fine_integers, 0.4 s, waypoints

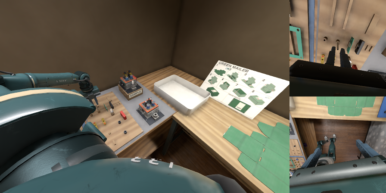R 367 -310 493, 0 0 -100, 0 -100 0, 110. L 248 610 96, 0 0 -100, 97 -26 0, 16. Base. Head 38 42. Camera 95 52 581, 58 46 -67, 62 -79 0
36748,-31004,49290,31413,-28,7,11000,24782,60992,9559,-24942,-19080,21,1564,0,0,0,6639,7341

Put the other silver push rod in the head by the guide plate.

36734,-31006,49295,31414,-28,6,11000,24741,60982,7503,-24948,-19083,7,1564,-12,2,0,6615,7334
